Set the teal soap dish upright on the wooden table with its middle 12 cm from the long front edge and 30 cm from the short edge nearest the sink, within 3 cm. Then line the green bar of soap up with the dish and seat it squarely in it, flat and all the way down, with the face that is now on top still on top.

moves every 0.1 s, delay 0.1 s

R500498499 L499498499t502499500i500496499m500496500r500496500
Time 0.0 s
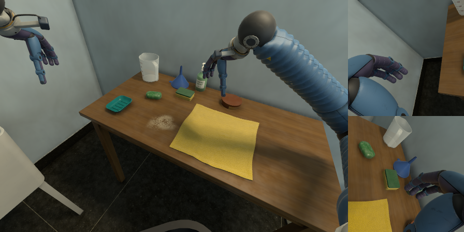C542 R543576381500600500470500596116t515473639i523611642m506611642r489611637e653585327 L399563370500600500530500404116t515527639i523389642m506389642r490388637e328562267

Lt499492503i501481493m499485498r498485496
L500499498t498490502i501481493m499485497r498485496
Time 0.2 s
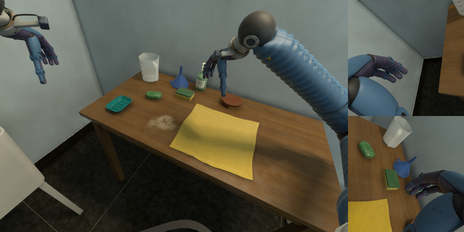C542 R543576381500600500470500596116t515473639i523611642m506611642r489611637e653585327 L399563370500600500530500404116t516526639i523386641m506386642r489385637e328562267

L500499498t498488503i501484493m500488498r498488496
R499498498 Lm500492499r499492498
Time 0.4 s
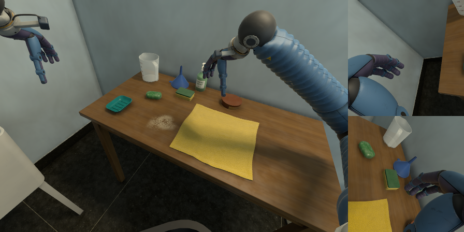C542 R543576381500600500470500596116t515473639i523611642m506611642r489611637e653585327 L399563370500600500530500404116t515520641i524372636m505376640r488375634e328562267

Lt500495502m500493500r499493498
Lt500493502m500494499r500495499
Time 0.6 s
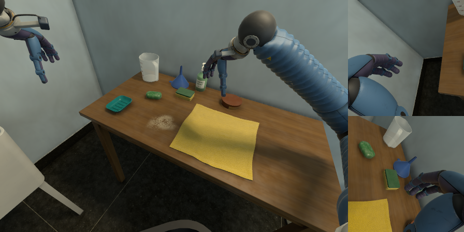C542 R543576381500600500471500596116t515473639i523611642m506611642r489611637e653585327 L399563370500600500530500404116t514514642i524366633m505370640r487369633e328562267

Lt501490502m500494499
Lt501488502m500495499r500499500
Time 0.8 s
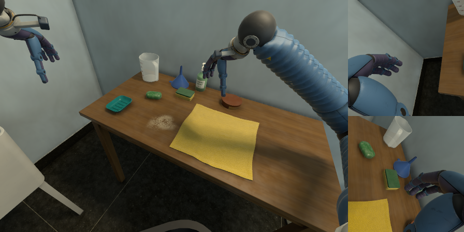C542 R543576381500600500471500596116t515473639i523611642m506611642r489611637e653585327 L399563370500600500530500404116t514511644i524365633m505366639r487365632e328562267

Lt502488503
Lt501489502
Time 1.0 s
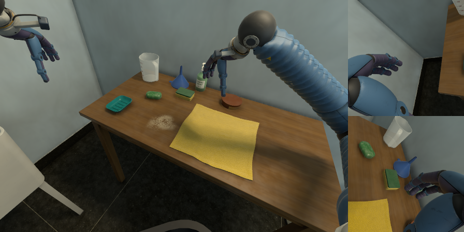C542 R543576381500600500471500596116t515473639i523611642m506611642r489611637e653585327 L399563370500600500530500404116t515503645i524365633m505362639r487364632e328562267

Lt501492501
Lt500497500
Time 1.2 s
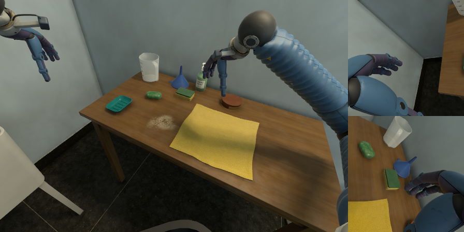C542 R543576381500600500471500596116t515473639i523611642m506611642r489611637e653585327 L399563370500600500530500404116t516496647i524365633m505361638r487364632e328562267

Lt500498500
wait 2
L499498498t500499500
L499497498
hold
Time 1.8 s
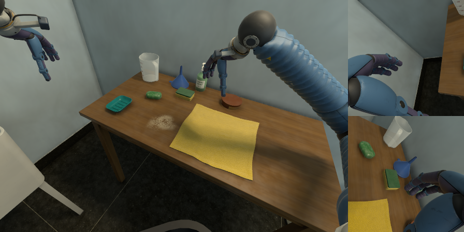C542 R543576381500600500471500596116t515473639i523611642m506611642r489611637e653585327 L399563370500600500530500404113t516491647i524365633m505361638r487364632e328562267

Lt500499500
hold
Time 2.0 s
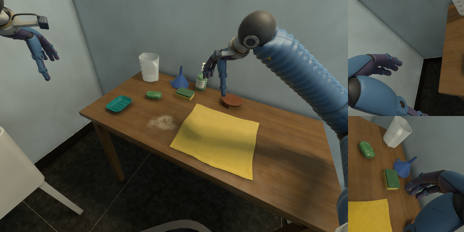C542 R543576381500600500471500596116t515473639i523611642m506611642r489611637e653585327 L399562370500600500530500404113t516491647i524365633m505361638r487364632e328562267

hold
L506503504500497500500t501497500
L514509510500493500500
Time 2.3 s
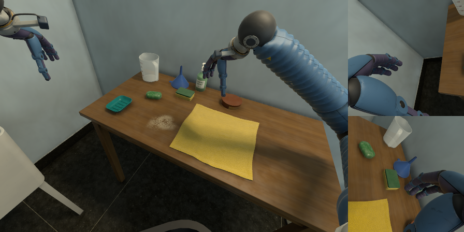C542 R543576381500600500470500596116t515473639i523611642m506611642r489611637e653585327 L399562370500600500530500405112t516490647i524365633m505361638r487364632e328562267

L523517517500489499500
L528521522499485499500
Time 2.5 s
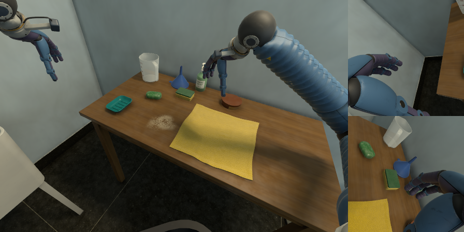C542 R543576381500600500470500596116t515473639i523611642m506611642r489611637e653585327 L403565373500600500536500407110t517488647i524365633m505361638r487364632e330563270

L532524525499483500500t500499500
R500498499 L534525526499483500500e528498538
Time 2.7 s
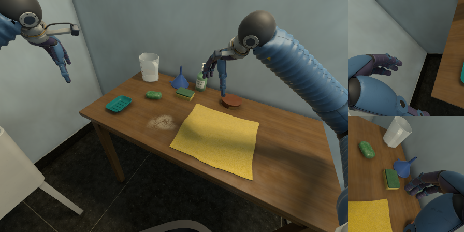C542 R543576381500600500470500596116t515473639i523611642m506611642r489611637e653585327 L409570378501600499547498412109t517487647i524365633m505361638r487364632e335565277

L534527526500483499500e524481533
L533527525500483499500e524470531
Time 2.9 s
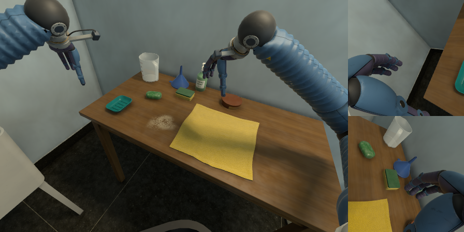C542 R543577381500600500470500596116t515473639i523611642m506611642r489611637e653585327 L417576384502600498557497418109t517487647i524365633m505361638r487364632e341565285

L531529524500483500500e528475532
L530529524500482500500e531477532
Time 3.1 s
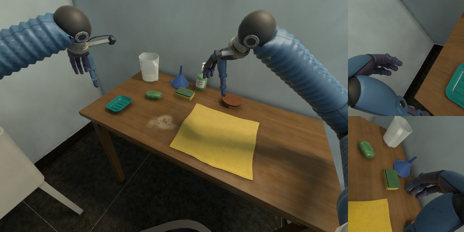C542 R543576381500600500471500596116t515473639i523611642m506611642r489611637e652585327 L424583390503600498567497426109t517487647i524365633m505361638r487364632e346558292

L530533523499482499500e532479531
L528534522499483499500e534482530
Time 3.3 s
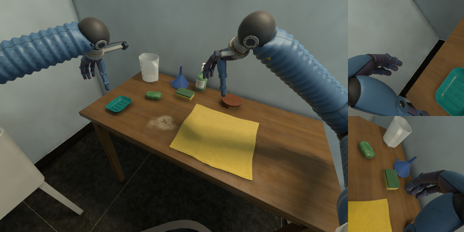C542 R543577381500600500471500596116t515473639i523611642m506611642r489611637e652585327 L430590395503600498577496436109t517487647i524365633m505361638r487364632e352554298

L525535519500486499500e533492527
L522532517501490499500e530505523
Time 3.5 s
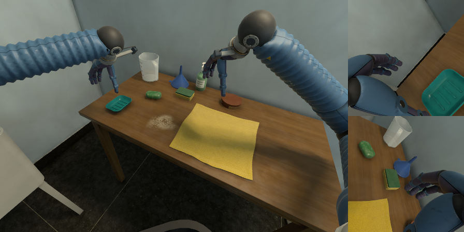C543 R543576381500600500471500596116t515473639i523611642m506611642r489611637e652585327 L435596398504600497582495444109t517487647i524365633m505361638r487364632e359549305

L517528512501495500500e523514517
L511521508500498500500e517514512
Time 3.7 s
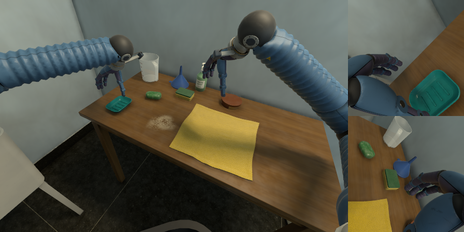C542 R543577381500600500471500596116t515473639i523611642m506611642r489611637e652585327 L441605403505600497587495451109t517487647i524365633m505361638r487364632e364549309

L505510504
hold
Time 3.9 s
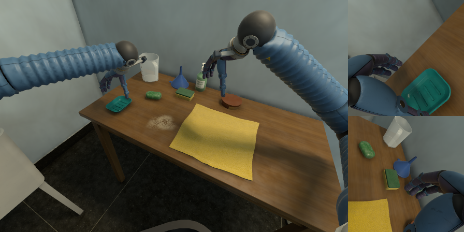C542 R543577381500600500471500596116t515473639i523611642m506611642r489611637e652585327 L443609405505600497588495452109t517487647i524365633m505361638r487364632e368552311

hold
hold
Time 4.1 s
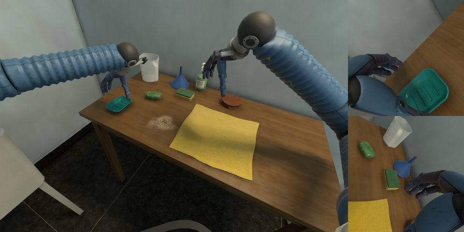C542 R543577381500600500471500596116t515473639i523611642m506611642r489611637e652585327 L443610405505600497588495452109t517487647i524365633m505361638r487364632e368553312

hold
L501508498
L502518498500499500500
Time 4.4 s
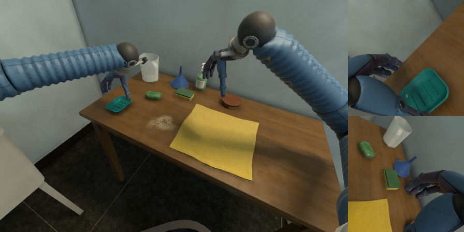C542 R543577381500600500471500596116t515473639i523611642m506611642r489611637e652585327 L443610405505600497588495452109t517487647i524365633m505361638r487364632e368553312

L502524498
L501522498501499500500
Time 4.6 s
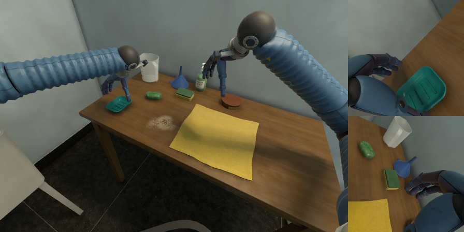C542 R543577381500600500470500596116t515473639i523611642m506611642r489611637e652585327 L444614405505600497588495452109t517487647i524365633m505361638r487364632e369555312

L500518498e503510502
L500513498e503506502
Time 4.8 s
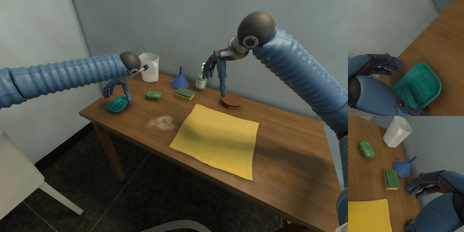C542 R543577381500600500470500596116t515473639i523611642m506611642r489611637e652585327 L444618405505600497588495453109t517487647i524365633m505361638r487364632e369558312

L500506499
hold
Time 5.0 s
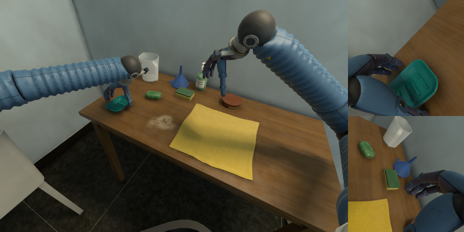C543 R543576381500600500470500596116t515473639i523611642m506611642r489611637e652585327 L444622404505600498588495453109t517487647i524365633m505361638r487364632e369559312

hold
hold
Lt499496501i499512506m501513505r502511505
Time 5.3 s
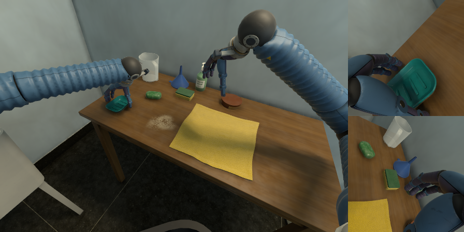C542 R543576381500600500471500596116t515473639i523611642m506611642r489611637e652585327 L444623404505600498588495453109t517487647i524365633m505361638r487364632e369559312

Lt497496501i501512506r502512505
Lt498496500i501512505m501513504r501512505
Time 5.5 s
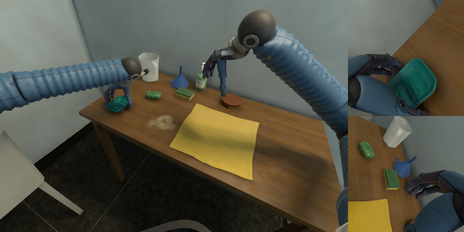C542 R543576381500600500471500596116t515473639i523611642m506611642r489611637e652585327 L444623404505600498588495453108t517487647i524366633m505361639r487365632e369559312

Lt499496500i501512505m500513504r501512504
Lt500496500i500512504m500513503r501512504
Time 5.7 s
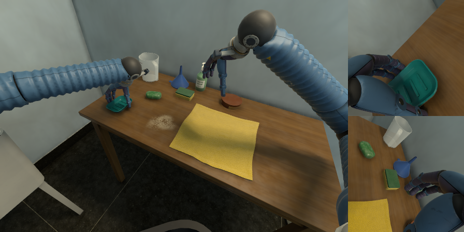C542 R543576381500600500471500596116t515473639i523611642m506611642r489611637e652585327 L444623405505600498588495453092t515483648i525377639m506374643r489376637e369559312

Li500512504m500511502r501512503
Li499512503m500509501r501512503
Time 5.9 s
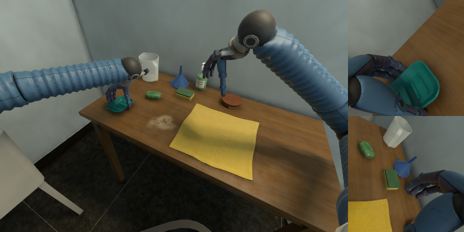C542 R543576381500600500470500596116t515473639i523611642m506611642r489611637e652585327 L444622405504600498588495453086t515484648i525383641m506383646r489382639e369559312

Li498512503m500511501r500513503
Lt499492500i497512503m500511501r500512502
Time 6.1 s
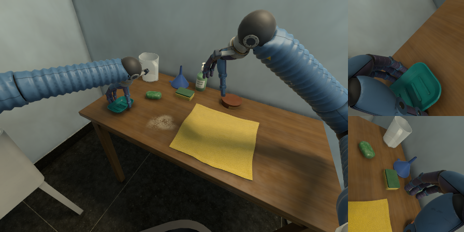C542 R543576381500600500470500596116t515473639i523611642m506611642r489611637e652585327 L444622405504600498588495453085t514487648i525387642m506387646r489386640e369559312

Li497512502m500511500
Lt498488500i498511502r501506501
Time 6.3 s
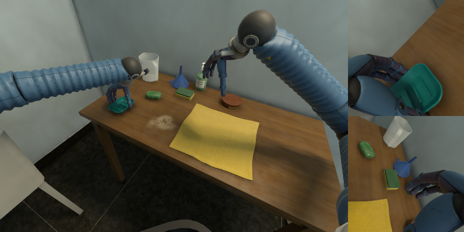C542 R543576381500600500470500596116t515473639i523611642m506611642r489611637e652585327 L444622405504600498588495453085t514490648i524390643m506391647r489389641e369559312

hold
hold
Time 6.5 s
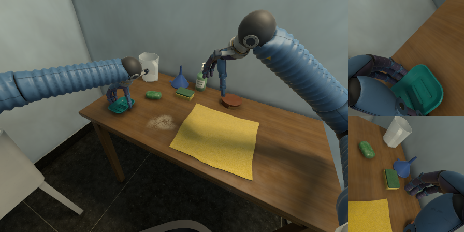C542 R543576381500600500471500596116t515473639i523611642m506611642r489611637e652585327 L444622405504600498588495453084t514493647i523393644m506394647r489392641e369559312

L499488498
L501477497500502500500
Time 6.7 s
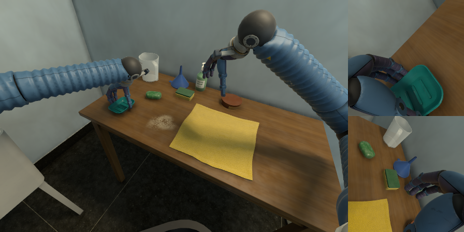C542 R543576381500600500471500596116t515473639i523611642m506611642r489611637e652585327 L444622405504600498588495453084t512493647i523394644m506394646r489392641e369559312

L506470494500508500500
L512472489500515500500
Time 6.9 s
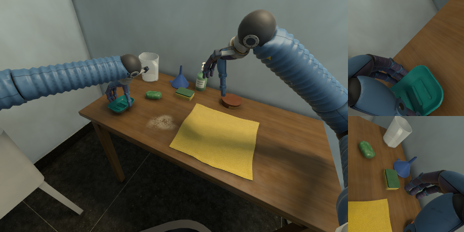C543 R543576381500600500471500596116t515473639i523611642m506611642r489611637e652584327 L444620404505600498588495453084t512493647i523394644m506394646r489392641e369557312

L516479486500518500500e495488497
L519487484500519500500e496491497
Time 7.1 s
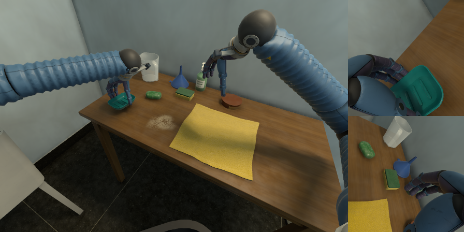C543 R543576381500600500470500596116t515473639i523611642m506611642r489611637e652584327 L447613402504600497582495443084t512493647i523394644m506394646r489392641e368555311

L521494483500520500500e497497498
L522496482500520500500e497500498
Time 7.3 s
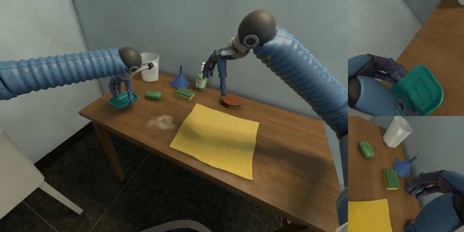C542 R543576381500600500470500596116t515473639i523611642m506611642r489611637e652585327 L451610399504600497574495433084t512493647i523394644m506394646r489392641e366552310

L522498481500519499500e497502498
L521497482500519499500e496500497
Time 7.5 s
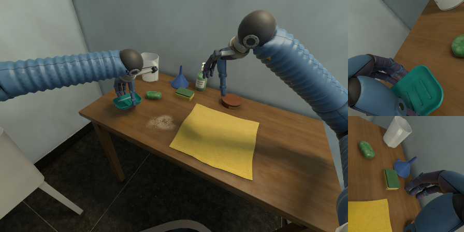C543 R543576381500600500470500596116t515473639i523611642m506611642r489611637e652585327 L456610395503600496563495422084t512493647i523394644m506394646r489392641e365551310

L521499482500519500500
L521502482500519500500
